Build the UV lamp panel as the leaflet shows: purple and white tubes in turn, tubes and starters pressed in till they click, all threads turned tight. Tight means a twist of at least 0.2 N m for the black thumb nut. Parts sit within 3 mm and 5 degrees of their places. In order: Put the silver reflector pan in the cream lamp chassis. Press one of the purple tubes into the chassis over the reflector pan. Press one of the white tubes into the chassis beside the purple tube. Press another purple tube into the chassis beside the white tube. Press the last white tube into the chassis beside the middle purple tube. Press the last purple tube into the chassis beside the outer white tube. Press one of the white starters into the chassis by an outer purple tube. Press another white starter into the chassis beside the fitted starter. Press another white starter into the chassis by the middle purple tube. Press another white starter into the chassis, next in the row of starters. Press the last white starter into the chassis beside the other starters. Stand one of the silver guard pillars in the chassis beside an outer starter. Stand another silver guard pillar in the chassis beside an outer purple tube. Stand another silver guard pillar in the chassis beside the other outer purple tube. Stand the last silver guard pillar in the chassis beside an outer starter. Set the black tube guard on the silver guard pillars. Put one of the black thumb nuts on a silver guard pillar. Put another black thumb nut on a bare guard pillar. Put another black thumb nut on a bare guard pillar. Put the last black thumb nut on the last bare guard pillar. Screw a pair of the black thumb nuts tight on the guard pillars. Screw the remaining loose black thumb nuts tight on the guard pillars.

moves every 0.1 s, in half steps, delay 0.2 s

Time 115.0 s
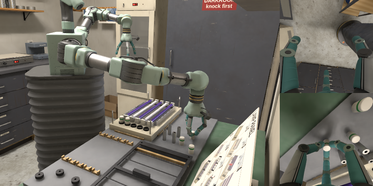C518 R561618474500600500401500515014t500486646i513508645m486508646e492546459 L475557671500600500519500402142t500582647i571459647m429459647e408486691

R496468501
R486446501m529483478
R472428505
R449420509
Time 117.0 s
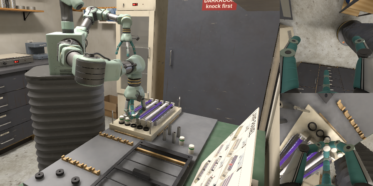C518 R493606488501600500403501525014t500486646i513508645m486508646e458540428 L475557671500600500519500402142t500582647i571459647m429459647e408486691

R496498501
hold
hold
hold
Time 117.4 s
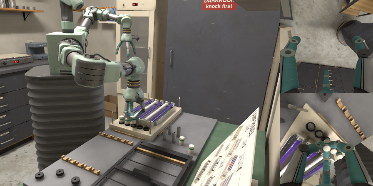C518 R493607488500600500403500525014t500486646i513508645m486508646e458540428 L475557671500600500519500402142t500582647i571459647m429459647e408486691

hold
R500498500
hold
R500498500
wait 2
R500500498506500499500
R499502496516500496500
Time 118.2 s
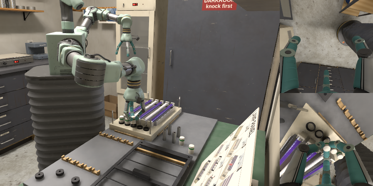C518 R493607488500600500403500525014t500486646i513508645m486508646e458540428 L475557671500600500519500402142t500582647i571459647m429459647e408486691

R499506494519500495500
R497508495519500493500
R497508495
R495506495
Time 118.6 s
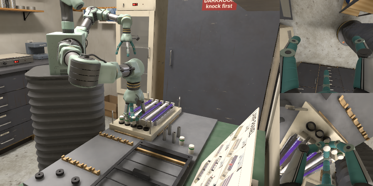C518 R494608488503600510403500525014t500486646i513508645m486508646e452540425 L475557671500600500519500402142t500582647i571459647m429459647e408486691

R495502495
R495500497499500502500
R498498499495500503500
R500500502489500507500
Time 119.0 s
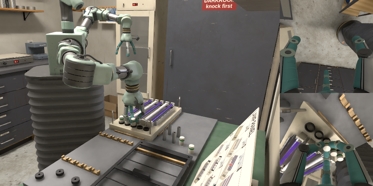C518 R493609487504599512403501525014t500486646i513508645m486508646e450540424 L475557671500600500519500402142t500582647i571459647m429459647e408486691

R501500504485500508500
R501502506485500508500e550498525
R501504506489500505500
R501504504
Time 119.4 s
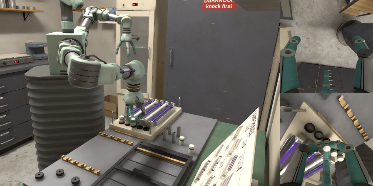C518 R493610488499600505403498525014t500486646i513508645m486508646e456540427 L475557671500600500519500402142t500582647i571459647m429459647e408486691

R499506502496500501500
R498508500
R498512500
R498516500
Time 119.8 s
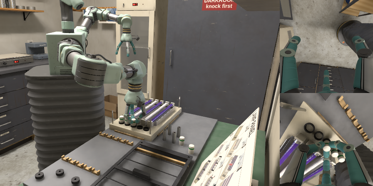C518 R494611488498600501403498525014t500487646i513508645m486508646e459540428 L475557671500600500519500402142t500582647i571459647m429459647e408486691

R498518499
hold
R498512499
R498508499
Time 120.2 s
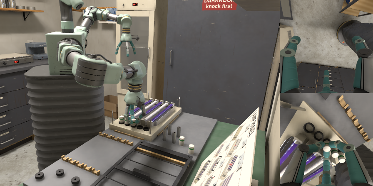C518 R494611488499600501403498525014t500487645i513508645m486508645e459540428 L475557671500600500519500402142t500582647i571459647m429459647e408486691

R498504499
R498500499
R498498499
hold
hold
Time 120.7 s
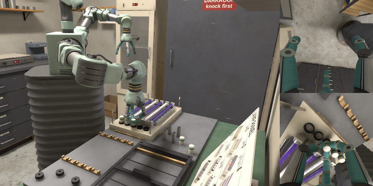C518 R494611488498600501403498525014t500487645i513508645m486508645e459540428 L475557671500600500519500402142t500582647i571459647m429459647e408486691

R498498500t500518490i479487486m523487485
R498496500t500506497i492495496m508495496
Rt500499500i501500500m499500500
R500494500t500498500i501501500m498501500
R500484500t500497500i502502500m498502500
R501470498t500497500i502501500m498501500
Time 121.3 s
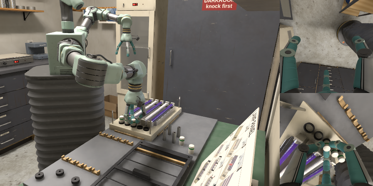C518 R494611488498600501403498525017t500485646i515509646m485509646e459540428 L475557671500600500519500402142t500582647i571459647m429459647e408486691

R510450491
R520434483
R543428466t500498500i501500500
R564434453t500497500i502501500
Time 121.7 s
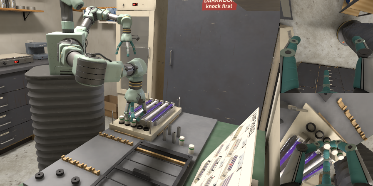C518 R495605487498600501403498525023t500482646i517510646m482510646e458538428 L475557671500600500519500402142t500582647i571459647m429459647e408486691

R589450434m499501500
R605464424500500498500
R615478415
R616490413
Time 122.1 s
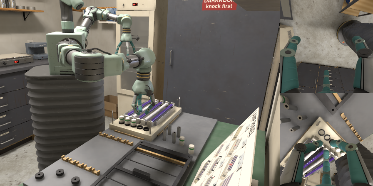C518 R510594477498600502403498525027t500479646i518511646m482511646e459535428 L475557671500600500519500402142t500582647i571459647m429459647e408486691

R618498413
R616504413497500497500
R613512418
R604526422
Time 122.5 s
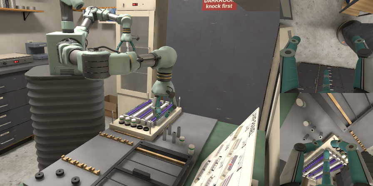C518 R528593463498600502403498525027t500479646i519511646m481511646e467534433 L475557671500600500519500402142t500582647i571459647m429459647e408486691

R591544434497500497500
R575558444
R550568463
R531568476
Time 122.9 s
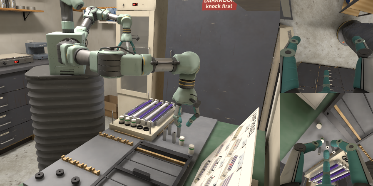C518 R547599450499600501403499525027t500479646i519511646m481511646e478537442 L475557671500600500519500402142t500582647i571459647m429459647e408486691

R514556488
R505540495
R500522498
R498508500
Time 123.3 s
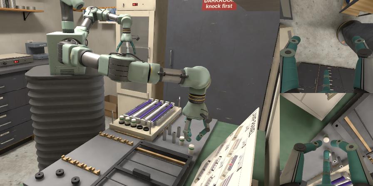C518 R553611445500600501403499525027t500479646i519511646m481511646e483542447 L475557671500600500519500402142t500582647i571459647m429459647e408486691

hold
hold
hold
hold
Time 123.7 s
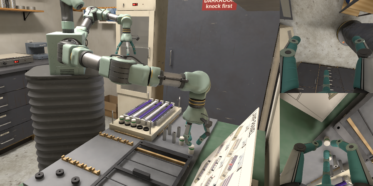C518 R553612445500600500403500525027t500479646i519511646m481511646e483543447 L475557671500600500519500402142t500582647i571459647m429459647e408486691

hold
R496496501
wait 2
R494510501
R494522500
R494530500
R496526501
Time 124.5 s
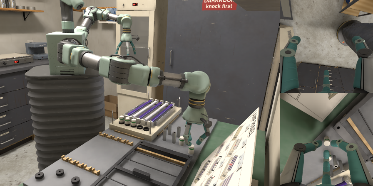C518 R553614445500600500403500525027t500479646i519511646m481511646e482544447 L475557671500600500519500402142t500582647i571459647m429459647e408486691

hold
R496506501
hold
hold
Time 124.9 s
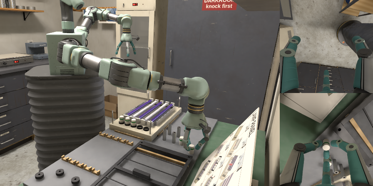C518 R552618445500600500403500525027t500479646i519511646m481511646e483546447 L475557671500600500519500402142t500582647i571459647m429459647e408486691

Rt500504500i497498500m504498500
hold
Rm504498500
Rt500504500i497498500m504497500
Rt500504500i497498500m504497500
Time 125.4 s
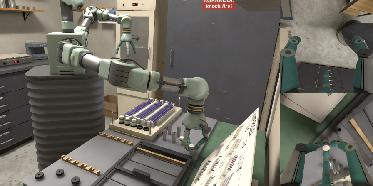C518 R552618445500600500403500525021t500482646i516510646m485510646e483546447 L475557671500600500519500402142t500582647i571459647m429459647e408486691

Rt500499500m500499500
Rt500504498i496497498m506496497
Rt500514493i484491490m518489489
Rt500523487i475486482m527485480
